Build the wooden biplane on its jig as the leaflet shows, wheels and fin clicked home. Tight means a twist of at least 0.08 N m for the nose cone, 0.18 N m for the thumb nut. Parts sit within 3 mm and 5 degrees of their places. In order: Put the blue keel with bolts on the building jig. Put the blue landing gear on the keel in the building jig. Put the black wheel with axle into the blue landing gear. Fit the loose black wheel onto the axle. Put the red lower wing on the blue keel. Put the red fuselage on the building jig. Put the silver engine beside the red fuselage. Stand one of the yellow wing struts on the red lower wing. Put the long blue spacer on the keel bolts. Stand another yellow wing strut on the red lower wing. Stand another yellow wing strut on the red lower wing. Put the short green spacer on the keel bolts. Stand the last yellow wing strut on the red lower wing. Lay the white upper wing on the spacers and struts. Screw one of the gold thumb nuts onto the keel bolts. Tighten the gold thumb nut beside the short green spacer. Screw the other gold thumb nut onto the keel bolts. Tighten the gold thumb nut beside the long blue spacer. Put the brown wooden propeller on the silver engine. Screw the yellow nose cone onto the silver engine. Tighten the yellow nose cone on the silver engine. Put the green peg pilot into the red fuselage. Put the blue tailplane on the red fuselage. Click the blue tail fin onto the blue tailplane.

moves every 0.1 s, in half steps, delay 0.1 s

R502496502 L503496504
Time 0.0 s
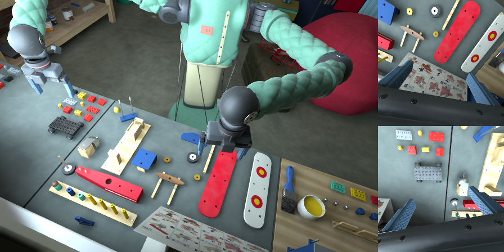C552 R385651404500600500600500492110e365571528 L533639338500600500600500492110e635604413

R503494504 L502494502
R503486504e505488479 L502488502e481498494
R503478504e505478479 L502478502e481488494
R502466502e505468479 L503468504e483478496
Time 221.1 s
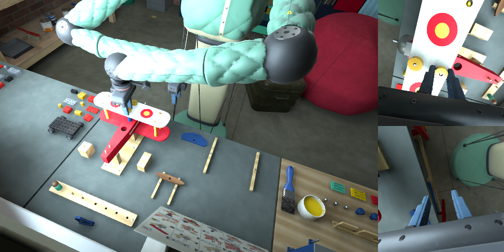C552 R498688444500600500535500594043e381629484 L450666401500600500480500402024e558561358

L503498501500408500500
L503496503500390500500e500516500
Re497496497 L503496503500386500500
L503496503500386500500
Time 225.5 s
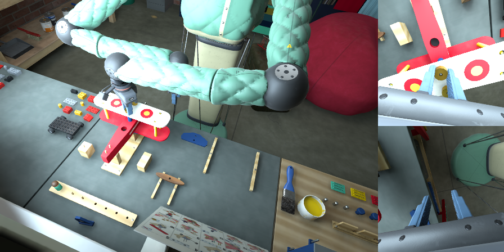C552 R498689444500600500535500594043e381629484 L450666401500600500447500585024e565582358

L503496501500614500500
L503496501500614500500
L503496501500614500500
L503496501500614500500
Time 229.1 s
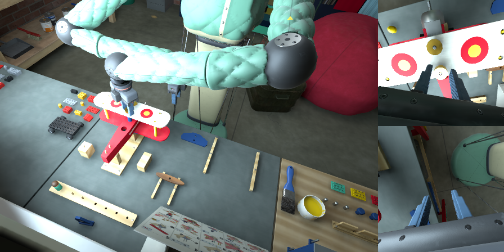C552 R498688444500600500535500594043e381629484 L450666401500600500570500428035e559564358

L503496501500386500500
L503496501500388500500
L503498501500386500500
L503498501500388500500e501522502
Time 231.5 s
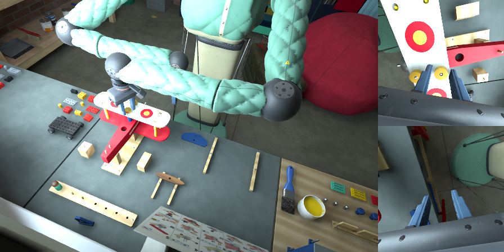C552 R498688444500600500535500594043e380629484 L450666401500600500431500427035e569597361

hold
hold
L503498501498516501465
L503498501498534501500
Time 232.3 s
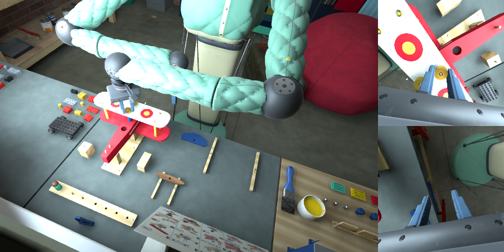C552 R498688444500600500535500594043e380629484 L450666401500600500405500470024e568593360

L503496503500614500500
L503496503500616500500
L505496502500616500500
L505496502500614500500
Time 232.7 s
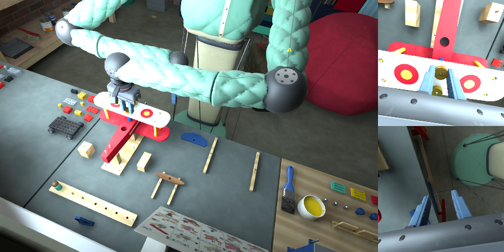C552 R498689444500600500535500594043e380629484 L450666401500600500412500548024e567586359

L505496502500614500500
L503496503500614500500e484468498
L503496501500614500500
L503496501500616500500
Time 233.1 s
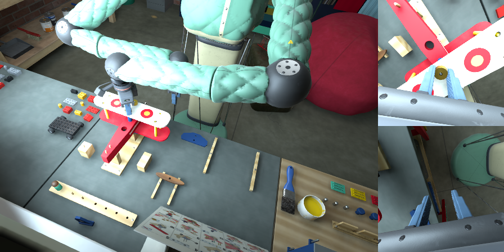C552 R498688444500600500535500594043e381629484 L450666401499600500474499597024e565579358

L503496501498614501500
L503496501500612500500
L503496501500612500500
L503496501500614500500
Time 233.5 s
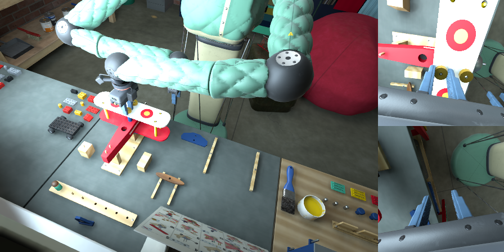C552 R498688444500600500535500594043e380629484 L450666401500600500552500585024e563574358

L503496501500612500500e487480501
L503496501500614500500
L503496501500614500500
L504496500500614500500
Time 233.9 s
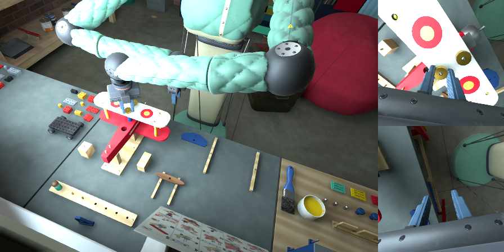C552 R498688444500600500535500594043e381629484 L450666401500600500595500532024e561569358

L503496501500612500500
L503498501500614500500e490488502
L503498501500616500500
L503498501500614500500
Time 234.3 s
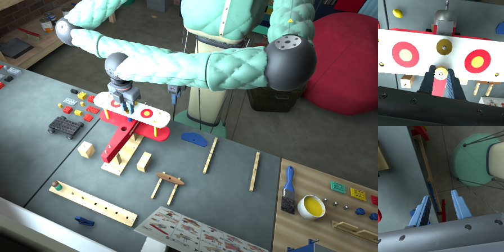C552 R498688444500600500535500594043e381629484 L450666401500600500583500444024e560565358

L503498501500612500500
L503498501500612500500
L503498501500614500500e490486502
L503498501500604500500
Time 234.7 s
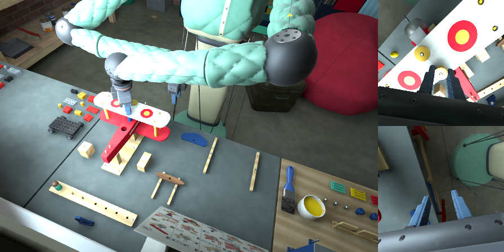C552 R498688444500600500535500594043e381629484 L450666401500600500518500402024e559562358

L503498501500568500500
L503496501500528500500
hold
hold
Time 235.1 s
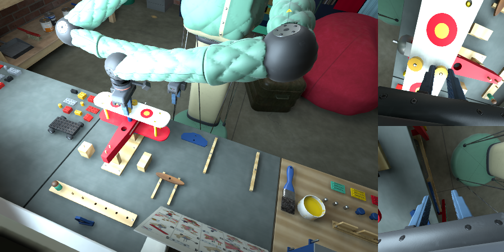C552 R498688444500600500535500594043e380629484 L450666401500600500478500403024e558560358

L503496501500490500511
L503496501500476500500
L503496501500440500500
L503498501500408500500
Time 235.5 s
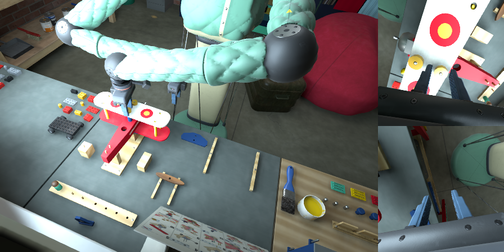C552 R498688444500600500535500594043e381629484 L450666401500600500489500401035e558560358

L503498501500388500500
L503496501500388500500
L503496503500386500500
L503498503500386500500e504522500
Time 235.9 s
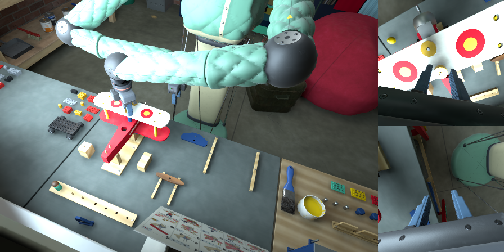C552 R498688444500600500535500594043e381629484 L450666401500600500554500416035e559563358

L503498503500386500500
L501496502498386501500
L501498502498386501500
L503498501501388502500e503522501
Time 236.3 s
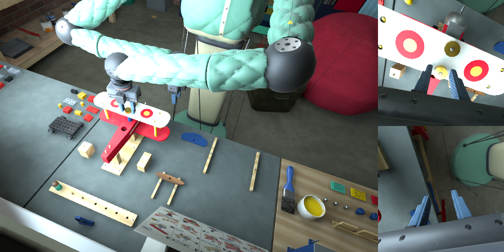C552 R498689444500600500535500594043e381629484 L450666401500600500600500490035e560566358

L503498501501386502500
L503496501500384500500
L503496503500384500500
L503496501500386500500
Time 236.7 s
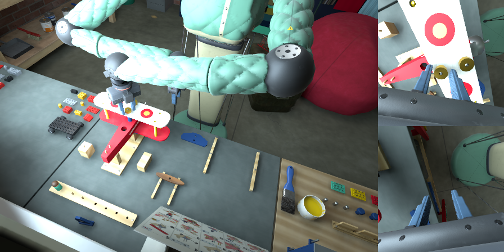C552 R498688444500600500535500594043e380629484 L450666401500600500576500565035e562570358

L503498501500386500500
L503496501500386500500
L503498503500386500500
L503498503500386500500e502526504
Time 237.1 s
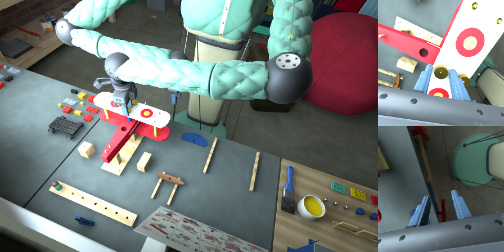C552 R498688444500600500535500594043e380629484 L450666401500600501506499600035e564576358

L503496501500384500500
L503496501500384500500
L503498501500384500500
L503498501500384500500
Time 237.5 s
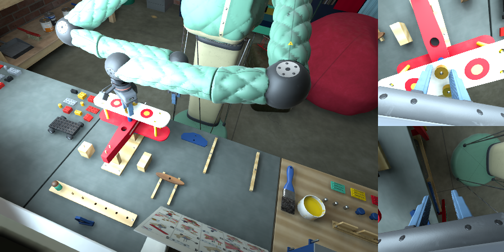C552 R498688444500600500535500594043e380629484 L450665401500600501431499572035e565581358

L503498501500386500500
L503496501499386498500
L503496501499388498500
L501498502500386500500
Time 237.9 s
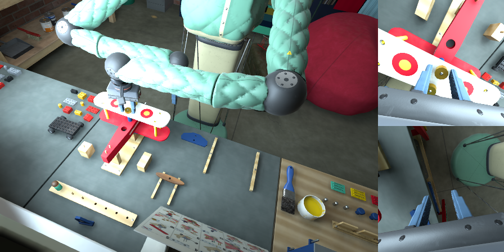C552 R498688444500600500535500594043e380629484 L450665401500600500400500500035e567588359

L503498503500384500500e505540511
L503498503500394500500
L503496501498432501500
L503498501500472500500
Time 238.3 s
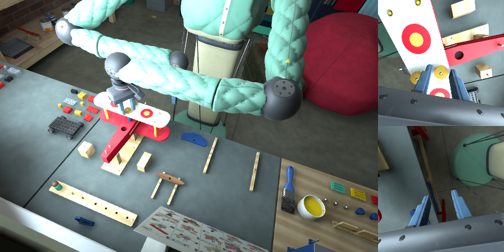C552 R498688444500600500535500594043e380629484 L450665401500600501428500431035e569595361

hold
L502498504500500500500
hold
hold
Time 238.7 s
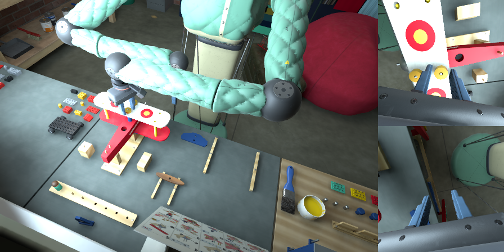C552 R498688444500600500535500594043e380629484 L450666401500600500432500427035e569597361

L503496501500514500465
L503496501500532500500
L503496501500564500500
L503498501500594500500e488466492
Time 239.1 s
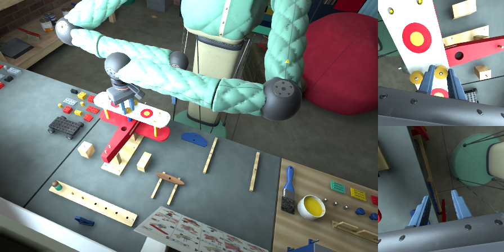C552 R498688444500600500535500594043e380629484 L450665401500600500422500438025e569596361

L503498501498610501500
L503496501498610501500
L504496500500614500500
L504496500500612500500
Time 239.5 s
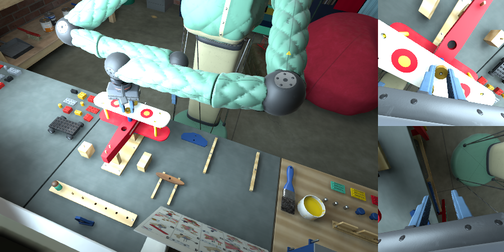C552 R498688444500600500535500594043e380629484 L450666401500600500400500509024e567589359

L503496501500612500500e488470497
L503496501500612500500
L503496501500610500500
L503496501500612500500
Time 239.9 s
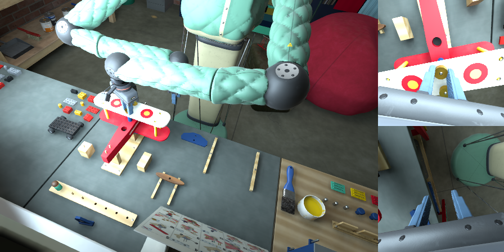C552 R498688444500600500535500594043e380629484 L450666401500600500437500578024e565582358

L503496501500610500500
L503496501500610500500e487474499
L503496501500614500500
L503496501500612500500
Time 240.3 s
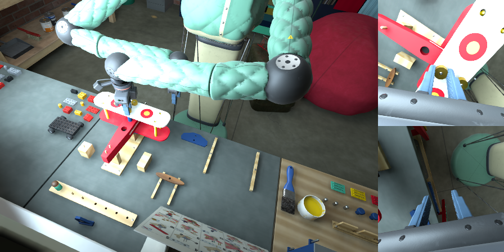C552 R498688444500600500535500594043e381629484 L450666401500600500510500599024e564576358

L503496501500614500500
L504496500500610500500
L504496500500610500500
L503496501500612500500e487480501
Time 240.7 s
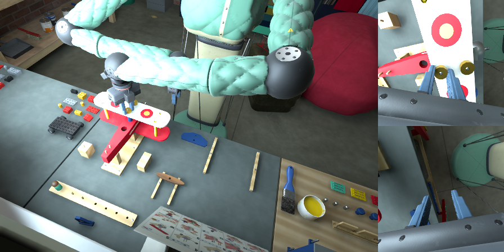C552 R498688444500600500535500594043e381629484 L450666401500600500572500569024e562571358

L503496501500614500500
L503496501500612500500
L503496501500614500500
L503496501498614501500
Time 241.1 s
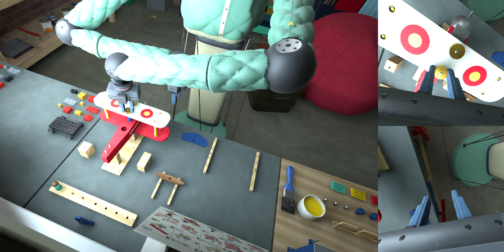C552 R498688444500600500535500594043e380629484 L450666401500600501599500489024e561567358

L503496501498616501500
L503496503500618500500
L503496503500618500500e488486503
L503496501500608500500
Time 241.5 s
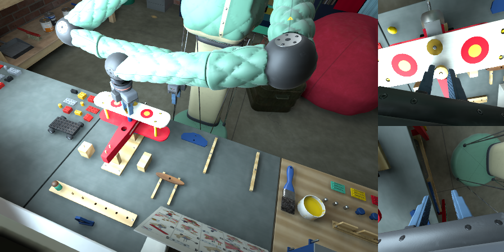C552 R498688444500600500535500594043e381629484 L450666401500600501560501420026e560564358

L503496501500568500500
L503496501500530500500
hold
hold
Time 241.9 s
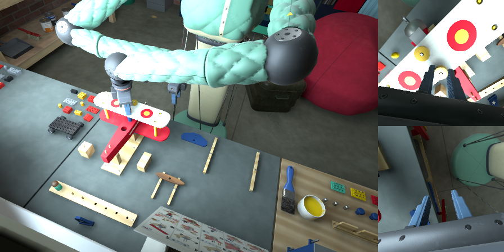C552 R498688444500600500535500594043e381629484 L450666401500600501525501403025e559561358

L503496501498530501500
L503496501498552501500
L503496501500542500500
L503496501500518500500
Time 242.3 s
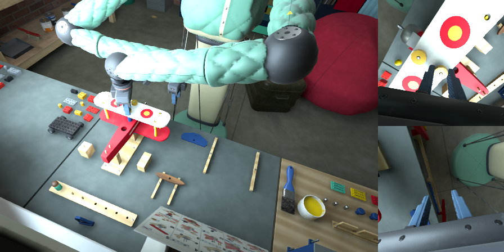C552 R498688444500600500535500594043e381629484 L450666401500600500504500400026e558561358

hold
hold
L503496501500500500513
hold
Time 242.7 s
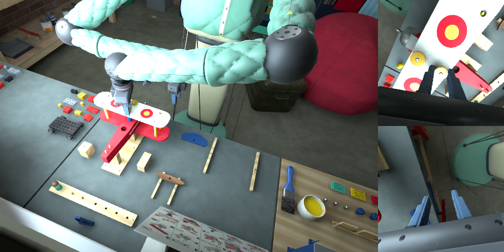C552 R498688444500600500535500594043e381629484 L450666401500600500500500400026e558561358

hold
hold
L513486501
L532466499
L559458496
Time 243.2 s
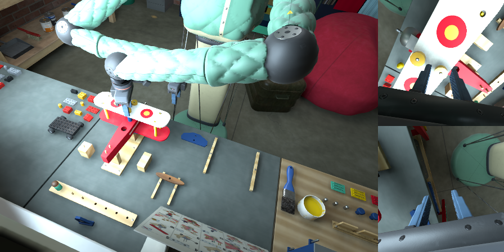C552 R498689444500600500535500594043e381629484 L451665401500600500500500400039e559560358

L591468493
L616482491e598480479
L622486489e601480482
Re496496502 L620488491
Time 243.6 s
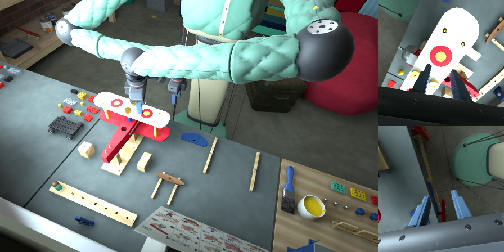C552 R498688444500600500535500594043e381629484 L467659399499600500500500400039e574554354

L616486491e603486492
R502502504 L620492491e608486497
L620482489
R512498488 L620488491
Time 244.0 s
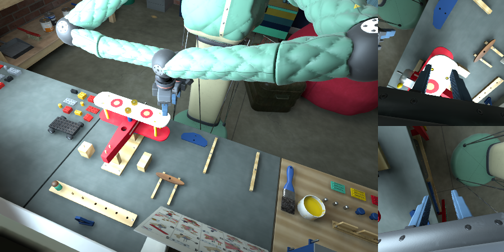C552 R498688444500600500535500594043e380629484 L491657397499600500500500400039e597549352

R531498465 L620488491
R545498437 L622486488
R550498415 L622488489e624486524
R544498400 L620488489e623486532
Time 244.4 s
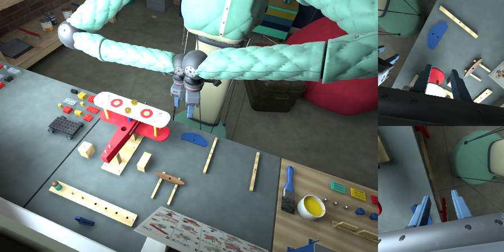C552 R503688438500600500535500594043e385631477 L515654395499600500500500400039e623547354

R533498396 L618486490e624490540
R519498398 L615486494e629490546
R507496392 L617486493e633490555
R499496393 L604488494
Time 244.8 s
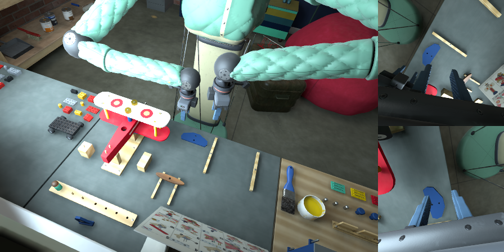C552 R510689416500600500535500594043e394631463 L540652392499600500500500400039e650544362

R496496391 L589490494
R494498391 L557494497
R496498391e531482447 L525494498
R491502390e534482448
